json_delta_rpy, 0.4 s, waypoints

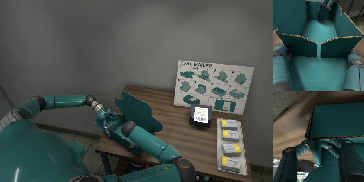R 478 -105 836, 42 -3 -91, 0 100 -3, 9, tips 0 -14 143, 12 13 144, -12 12 144. L 476 106 821, 5 -91 -42, -100 -4 -3, 126, tips 0 77 144, 12 -74 146, -12 -73 147. Base. Camera -24 -545 1791, 55 52 -65, 66 -75 -6

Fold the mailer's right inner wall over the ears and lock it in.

{"right": {"position": {"x": -3.2, "y": -3.1, "z": -3.6}, "rotation": {"roll": 0.9, "pitch": -1.6, "yaw": 0.8}, "grip": 0.00, "thumb": {"thumb_x": 0.0, "thumb_y": 15.9, "thumb_z": -6.5}, "index": {"index_x": 0.0, "index_y": -9.2, "index_z": -1.9}, "middle": {"middle_x": 0.0, "middle_y": -10.5, "middle_z": -3.9}}, "left": {"position": {"x": 0.2, "y": -1.8, "z": -1.0}, "rotation": {"roll": 0.0, "pitch": -0.2, "yaw": -0.1}, "grip": 0.94, "thumb": {"thumb_x": 0.0, "thumb_y": -17.0, "thumb_z": 6.0}, "index": {"index_x": 0.0, "index_y": 14.0, "index_z": 4.8}, "middle": {"middle_x": 0.0, "middle_y": 18.0, "middle_z": 5.0}}, "base": {"forward": 0.0, "left": -0.1, "turn_left": 0.0}}
